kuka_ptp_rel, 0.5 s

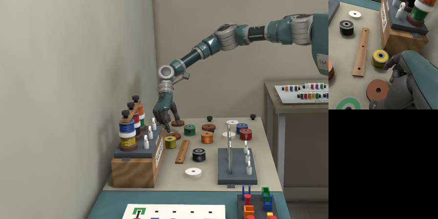R joints 79 65 -104 67 141 -52 -54, 551 -356 53, -20 27 -94, 80 60 0, 49, tips 15 3 124, 15 90 125, 6 44 74, -10 40 66, -21 39 59. Torso joints 700. Base. Camera 1220 1091 620, -38 -87 -30, -91 42 -6

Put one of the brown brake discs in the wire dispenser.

PTP_REL {A1 -3.21, A2 -2.35, A3 1.47, A4 -4.78, A5 2.21, A6 -1.82, A7 -4.25}
GRIP(48.5)
